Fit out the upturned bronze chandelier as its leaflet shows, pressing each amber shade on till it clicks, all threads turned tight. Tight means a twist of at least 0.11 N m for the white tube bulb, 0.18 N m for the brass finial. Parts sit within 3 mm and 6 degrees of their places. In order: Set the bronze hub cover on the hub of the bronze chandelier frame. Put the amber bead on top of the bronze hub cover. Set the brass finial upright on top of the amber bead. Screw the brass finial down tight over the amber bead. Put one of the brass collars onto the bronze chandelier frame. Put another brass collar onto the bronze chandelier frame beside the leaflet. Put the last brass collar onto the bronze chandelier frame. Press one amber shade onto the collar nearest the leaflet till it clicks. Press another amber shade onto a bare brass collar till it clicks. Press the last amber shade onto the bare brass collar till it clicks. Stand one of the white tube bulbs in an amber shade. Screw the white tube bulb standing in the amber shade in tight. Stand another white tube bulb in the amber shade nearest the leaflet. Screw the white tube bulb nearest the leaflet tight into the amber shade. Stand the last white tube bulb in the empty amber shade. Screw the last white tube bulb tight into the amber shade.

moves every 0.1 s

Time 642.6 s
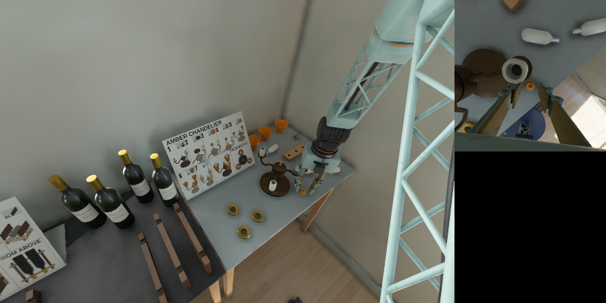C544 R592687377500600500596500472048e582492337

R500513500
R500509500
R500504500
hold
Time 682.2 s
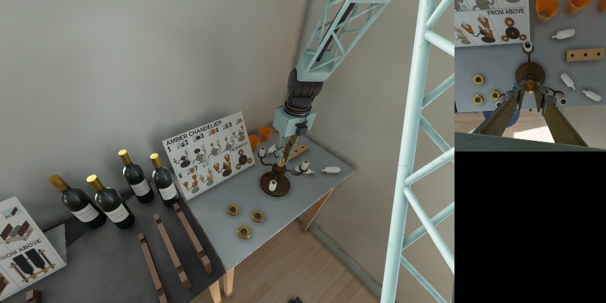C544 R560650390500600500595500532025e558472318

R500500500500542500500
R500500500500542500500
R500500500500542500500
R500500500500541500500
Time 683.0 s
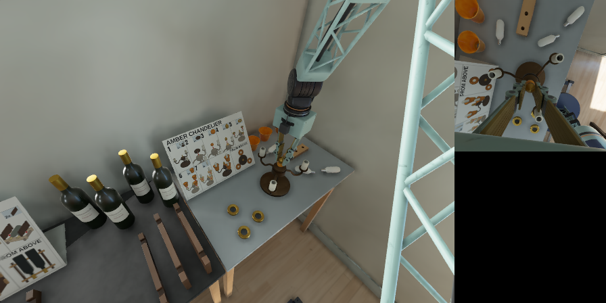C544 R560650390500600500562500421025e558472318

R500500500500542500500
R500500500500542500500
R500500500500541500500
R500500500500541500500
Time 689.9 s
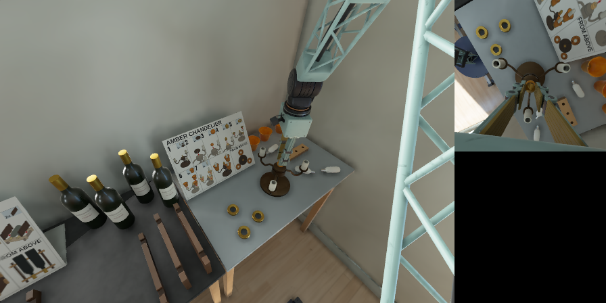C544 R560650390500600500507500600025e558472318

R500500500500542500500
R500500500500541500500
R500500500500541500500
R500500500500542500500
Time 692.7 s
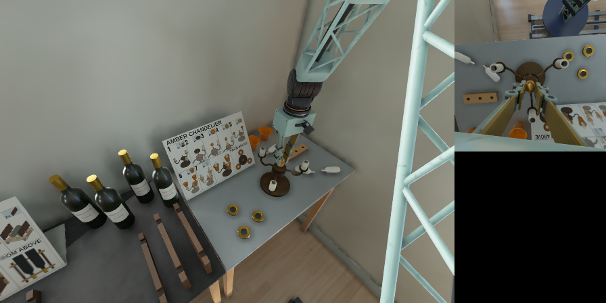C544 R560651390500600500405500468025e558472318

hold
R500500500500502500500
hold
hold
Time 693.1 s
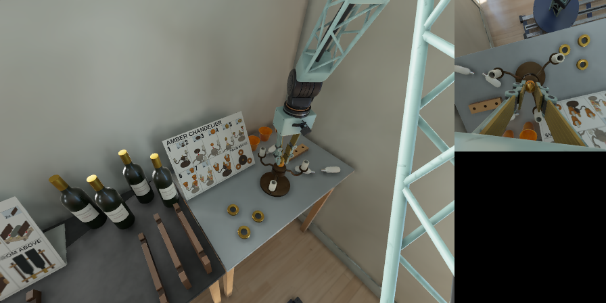C544 R560651390500600500402500478025e558472318

R500500500500500500510
hold
hold
hold
R500500500500499500500
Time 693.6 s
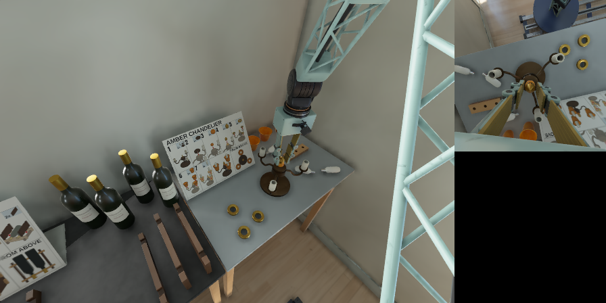C544 R560651390500600500402500478036e558472318

R500500500500486500500
R500500500500469500500
R500500500500460500500
R500500500500458500500
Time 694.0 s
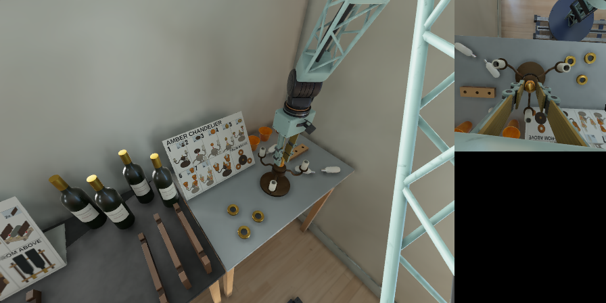C544 R560651390500600500417500444036e558472318

R500500500500458500500
R500500500500458500500
R500500500500459500500
R500500500500459500500
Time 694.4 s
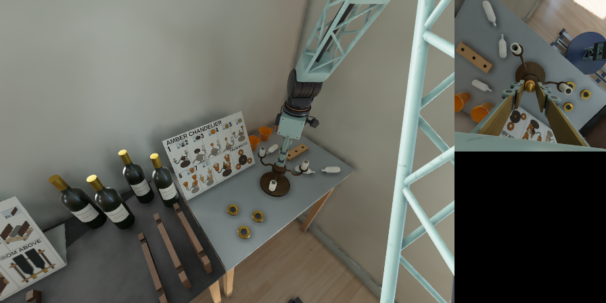C544 R560651390500600500465500406036e558472318

R500500500500458500500
R500500500500458500500
R500500500499459500500
R500500500499459500500
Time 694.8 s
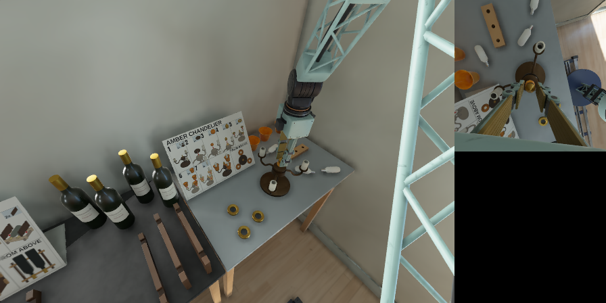C544 R560651390500600500525500403036e558472318

R500501500500458500500
R500500500500458500500
R500500500500458500500
R500500500500458500500
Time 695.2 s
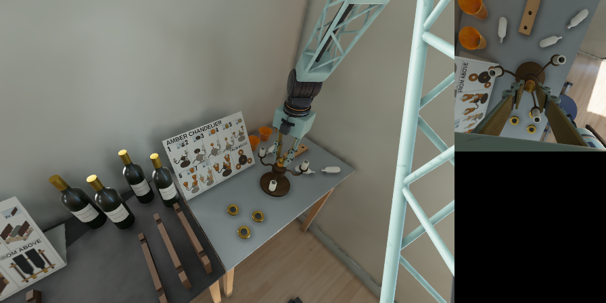C544 R560651390500600500577500436036e558473318

R500500500500459500500
R500500500500459500500
R500500500500458500500
R500500500500458500500
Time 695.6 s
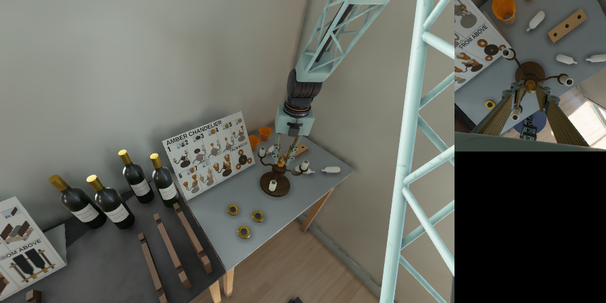C544 R560651390500600500600500492036e558473319

R500500500500458500500
R500500500500459500500
R500500500500459500500
R500500500500458500500
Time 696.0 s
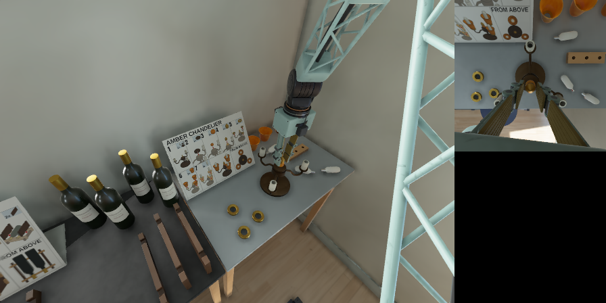C544 R560651390500600500586500551036e558473318

R500500500500458500500
R500500500500458500500
R500500500500459500500
R500500500500459500500
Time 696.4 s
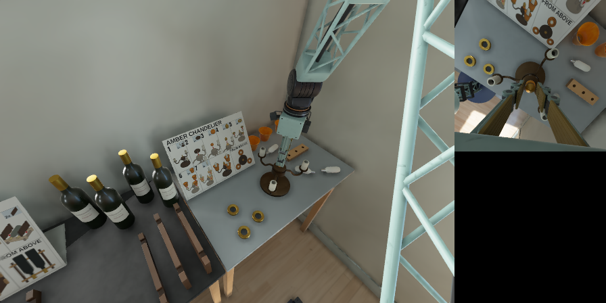C544 R560651390500600500540500592036e558473318

R500500500500459500500
R500500500500458500500
R500500500500458500500
R500500500500458500500
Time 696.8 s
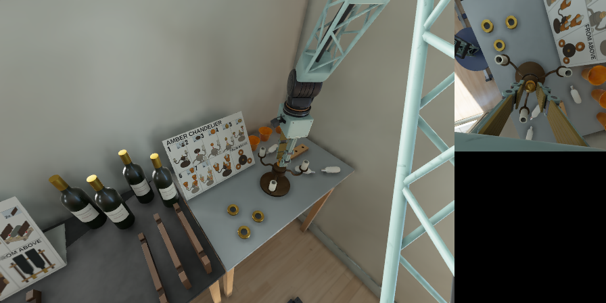C544 R560651390500600500480500598036e558473318

R500500500500459500500
R500500500500461500500
R500500500500475500500
hold
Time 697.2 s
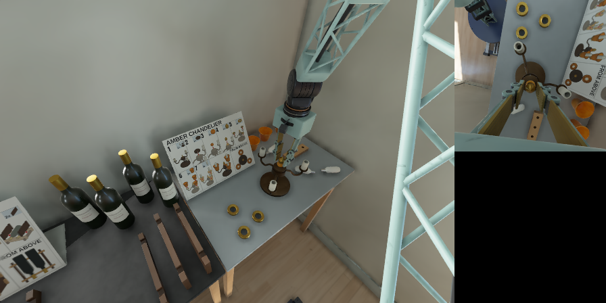C544 R560651390500600500434500575036e558473318

hold
R500500500500501500483
hold
hold
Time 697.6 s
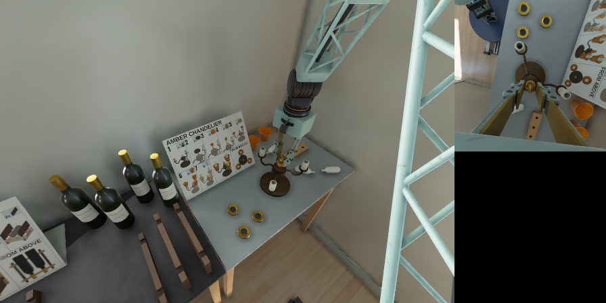C544 R560651390500600500433500574028e558473318

hold
hold
hold
R500500500500503500500
R500500500500517500490
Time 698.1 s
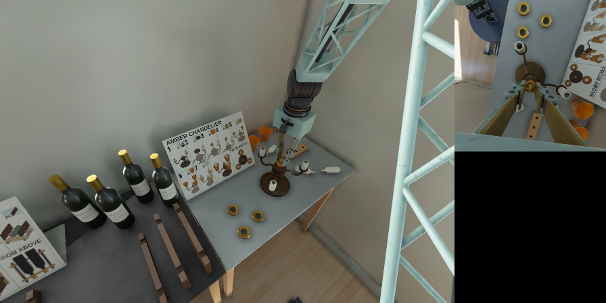C544 R560651390500600500435500576026e558473318

R500500500500532500500
R500500500500540500500
R500500500500542500500
R500500500500542500500
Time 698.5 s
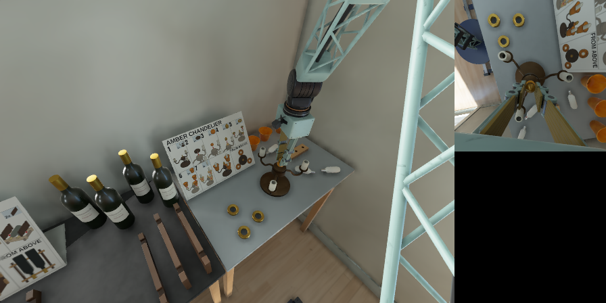C544 R560651390500600500482500598025e558473318

R500500500500541500500
R500500500500541500500
R500500500500542500500
R500500500500542500500
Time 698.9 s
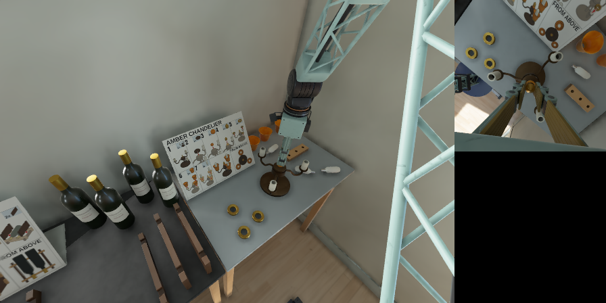C544 R560651390500600500542500591025e558473319

R500500500500542500500
R500500500500542500500
R500500500500541500500
R500500500500541500500
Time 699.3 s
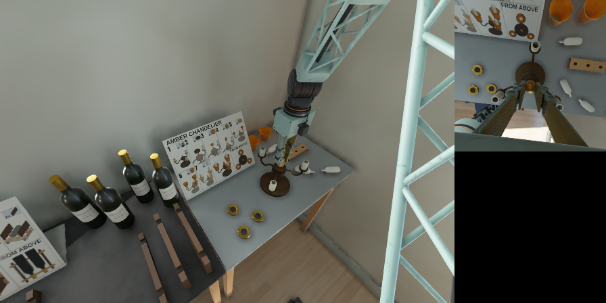C544 R560651390500600500587500550025e558473319

R500500500500542500500
R500500500500542500500
R500500500500542500500
R500500500500541500500
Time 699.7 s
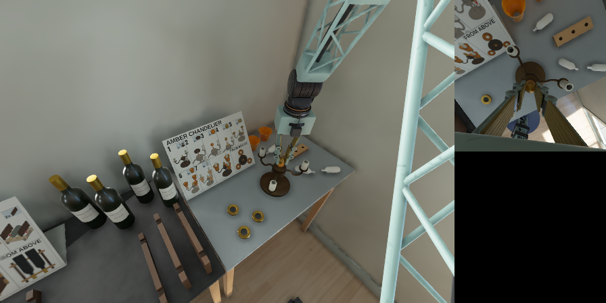C544 R560651390500600500599500490025e558473319

R500500500500541500500
R500500500500542500500
R500500500500542500500
R500500500500541500500
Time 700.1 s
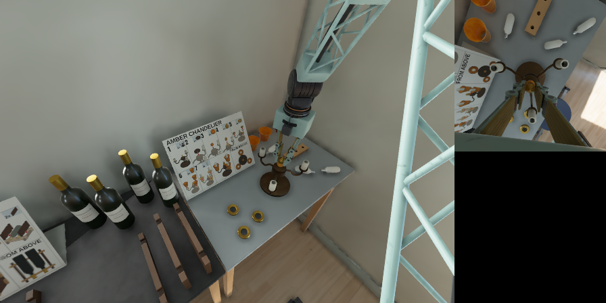C544 R560651390500600500575500434025e558473319

R500500500500541500500
R500500500500542500500
R500500500500542500500
R500500500500542500500
